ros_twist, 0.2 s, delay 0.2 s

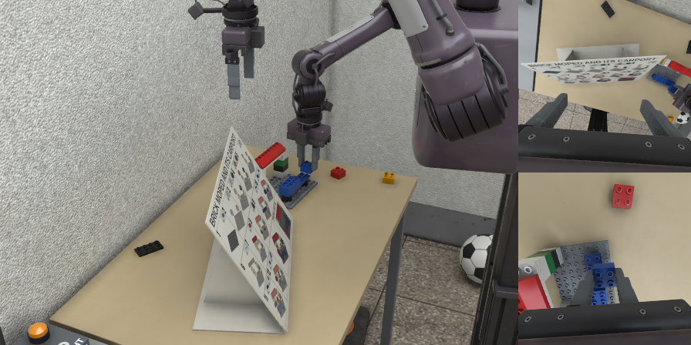R 394 -367 80, 0 0 -100, -94 35 0, 31. L 483 -12 446, 0 0 -100, 0 -100 0, 110. Base. Camera 183 1153 902, 20 -85 -48, -98 -22 -1

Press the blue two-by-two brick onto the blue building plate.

right_twist: {linear: {x: 0.008, y: -0.009, z: -0.028}, angular: {x: 0.01, y: -0.01, z: 0.05}}
right_gripper: {position: 0.000}
left_twist: {linear: {x: 0.000, y: 0.000, z: 0.000}, angular: {x: 0.00, y: 0.00, z: 0.00}}
left_gripper: {position: 0.110}
cmd_vel: {linear: {x: 0.000, y: 0.000}, angular: {z: 0.00}}
